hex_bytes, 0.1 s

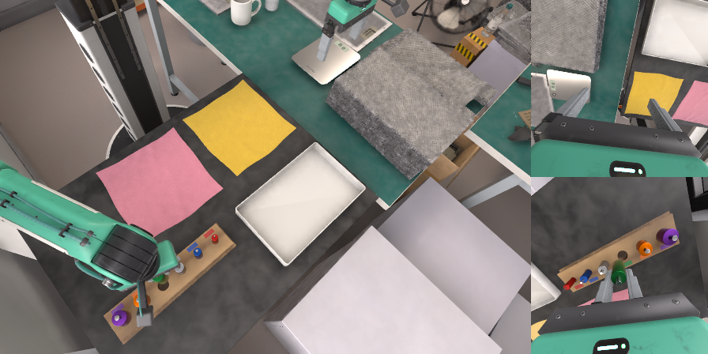R -168 709 96, 0 100 1, -90 1 -44, 24. L 222 529 604, 0 100 0, -73 0 -68, 110. Base. Camera 819, 8 90 42, 100 -9 0

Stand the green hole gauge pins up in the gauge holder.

80180786F7FC80D810FFF800800800800800800000800800800
